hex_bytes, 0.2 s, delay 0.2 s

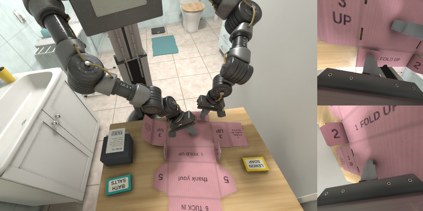R 93 629 352, 57 81 -15, -81 58 5, 0. L 150 623 441, -25 97 2, -96 -25 8, 0. Base. Camera 645, -9 76 64, 99 12 0

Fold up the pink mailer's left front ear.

800800800800800800FF37FD6D06A68C67FD7F3FF2800800800
